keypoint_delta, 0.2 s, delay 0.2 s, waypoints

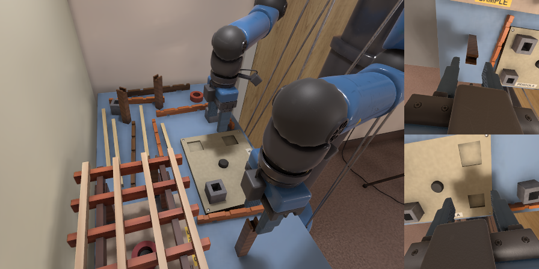R 77 422 527, 0 100 -1, -34 1 94, 62. L 129 370 206, 0 100 0, -25 0 97, 40. Base. Camera 1299, 5 68 74, 100 -8 0

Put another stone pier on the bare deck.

R499501553497500501503499503 L500499501 B500500500
